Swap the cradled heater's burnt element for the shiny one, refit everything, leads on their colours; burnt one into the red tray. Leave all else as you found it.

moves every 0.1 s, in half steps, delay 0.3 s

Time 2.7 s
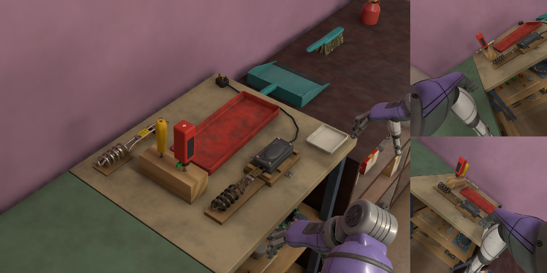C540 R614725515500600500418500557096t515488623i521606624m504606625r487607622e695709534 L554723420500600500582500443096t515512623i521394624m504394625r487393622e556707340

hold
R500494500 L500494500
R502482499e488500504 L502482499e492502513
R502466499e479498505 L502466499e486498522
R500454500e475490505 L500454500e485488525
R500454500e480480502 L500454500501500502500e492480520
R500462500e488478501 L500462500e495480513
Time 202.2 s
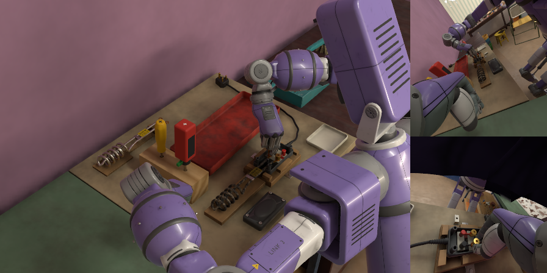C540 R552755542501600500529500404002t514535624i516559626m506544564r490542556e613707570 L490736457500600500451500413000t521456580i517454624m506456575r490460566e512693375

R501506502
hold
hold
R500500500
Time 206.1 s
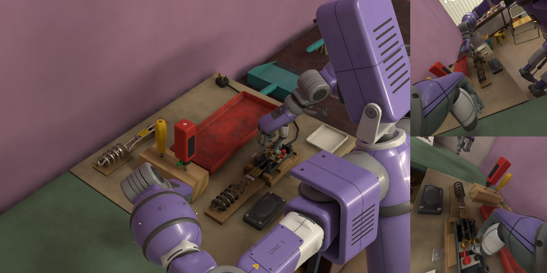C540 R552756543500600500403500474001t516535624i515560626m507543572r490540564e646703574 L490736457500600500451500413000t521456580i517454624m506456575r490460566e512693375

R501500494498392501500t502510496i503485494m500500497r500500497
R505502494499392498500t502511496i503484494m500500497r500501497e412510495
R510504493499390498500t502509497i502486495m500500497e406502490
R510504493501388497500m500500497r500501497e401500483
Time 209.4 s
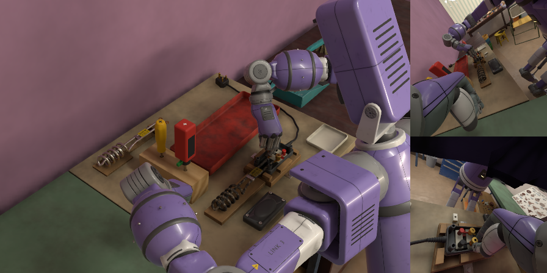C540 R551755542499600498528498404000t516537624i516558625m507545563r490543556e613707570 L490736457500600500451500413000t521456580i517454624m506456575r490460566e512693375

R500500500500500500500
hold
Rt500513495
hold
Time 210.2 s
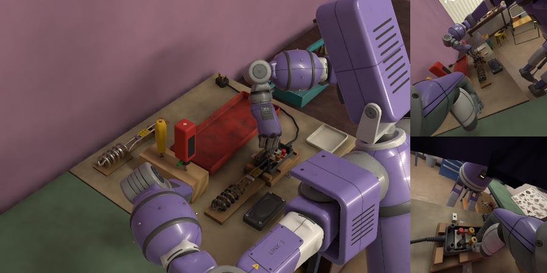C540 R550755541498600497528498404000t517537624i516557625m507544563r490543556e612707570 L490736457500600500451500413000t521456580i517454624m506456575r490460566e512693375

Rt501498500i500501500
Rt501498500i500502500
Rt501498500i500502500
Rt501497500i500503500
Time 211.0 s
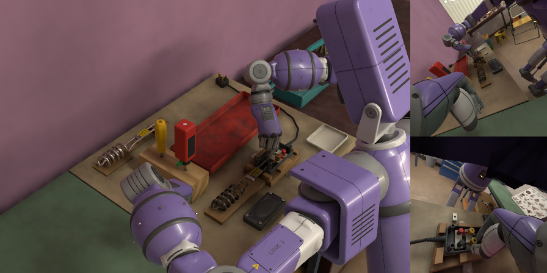C540 R550755541498600497528498404006t518532624i516562625m507545563r490543556e613707570 L490736457500600500451500413000t521456580i517454624m506456575r490460566e512693375

Rt499499500i500501500r500499505
R503502501503506498500m500499504r500499505
R508504502505522497500
R509504503502544496500r500499502
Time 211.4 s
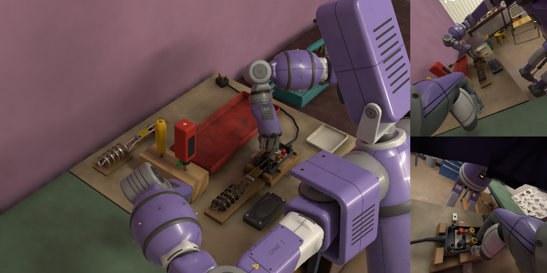C540 R550755541498600497528498404009t516530624i515564625m506543569r490541562e613707570 L490736457500600500451500413000t521456580i517454624m506456575r490460566e512693375

R508502504501568497500m500500502e563498515
R502500503502584499500m500501502e578494514
R501500502500590500500
R500500500498590501500
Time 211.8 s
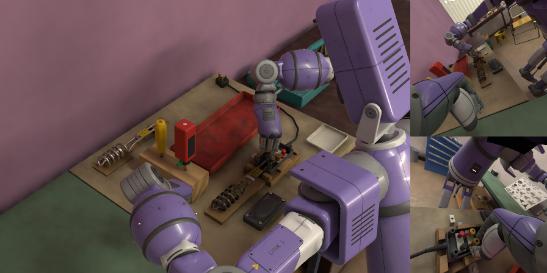C540 R552756542500600500505500400009t516529624i515565625m506542572r490540566e617707571 L490736457500600500451500413000t521456580i517454624m506456575r490460566e512693375

R500500500500588500500m500501501e573484503
R500500500500588500500
R502500499500590500500
R504500499500586500500t502498501
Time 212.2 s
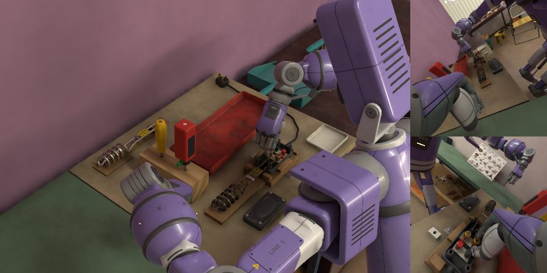C540 R552756542501600500443500418009t515529624i515565625m506543574r490540566e634706574 L490736457500600500451500413000t521456580i517454624m506456575r490460566e512693375

R504502499500586500500e522504497
R500502500500576500500
R498500501498546501500
hold
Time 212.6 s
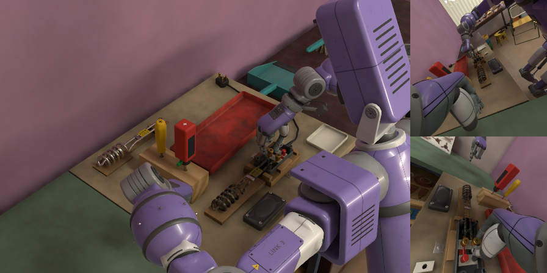C540 R552756542501600500405501470008t515531624i515565625m506544574r490540566e644702574 L490736457500600500451500413000t521456580i517454624m506456575r490460566e512693375

hold
hold
R500500500502498499500t500505500i500497500
R500500500502496499500t499506500i500496500
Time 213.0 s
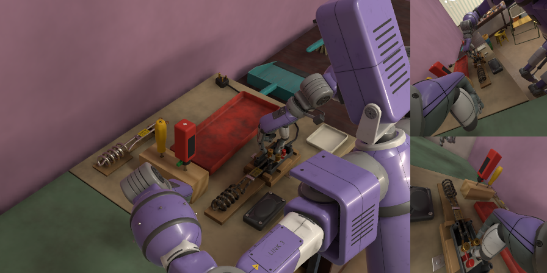C540 R552756542500600499400500498010t515529625i515564625m506544574r490540566e645704574 L490736457500600500451500413000t521456580i517454624m506456575r490460566e512693375

R500500500500492500500i500496500
R500500500498486501500t500505500i501495500
R500500500500474500500t501503499i501497499
R500500500500462500500t501507498i501493498m500500498r500500498
R500500500500442500500t501511496i501490496m500500497r500500497
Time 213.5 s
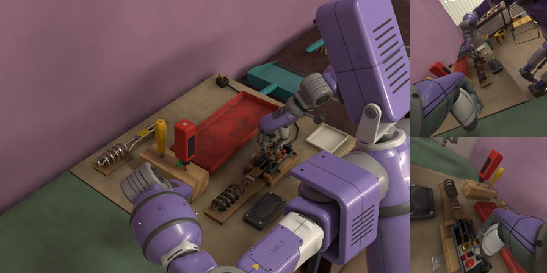C540 R552756542500600500400500494004t515533625i515561625m506544574r490540566e645704574 L490736457500600500451500413000t521456580i517454624m506456575r490460566e512693375

R498500501500424500500t501512496i501488496
R498500501500410500500t502513495i502487495m500500497r500500497
R500500500498400501500t502513496i503485495m500500497r500500497
R501500497498392501500m500500497
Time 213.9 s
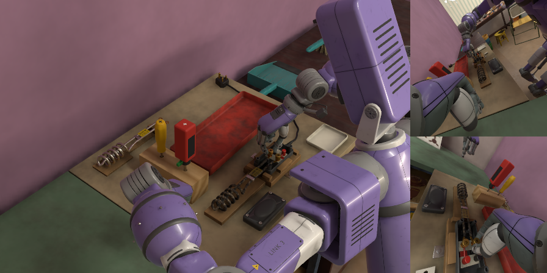C540 R552756542501600500406501466002t515535624i516561625m506544573r490540565e645704574 L490736457500600500451500413000t521456580i517454624m506456575r490460566e512693375

R501500497498392501500t502512496m500500497r500500497e413512494
R502500496501390502500i502484494m500500497
R503500498501392502500t504512496m500500497r500501497e404496484
R503500501500416500500
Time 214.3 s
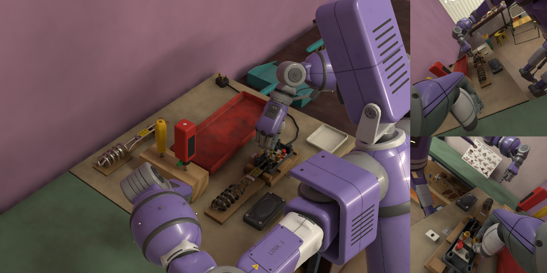C540 R552756543500600500451500413000t514537624i516561625m507544569r490540561e633707574 L490736457500600500451500413000t521456580i517454624m506456575r490460566e512693375

R503500501502458499500i502486495m500500497r500501498
hold
R504498502
R504496502t505514495m500501498r500501499
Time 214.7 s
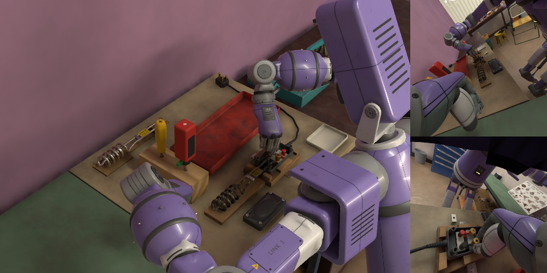C540 R552756542500600499524499403001t514536624i516560625m507544566r490541558e614708571 L490737457500600500451500413000t521456580i517454624m506456575r490460566e512693375

R504494502
R504494502
hold
hold
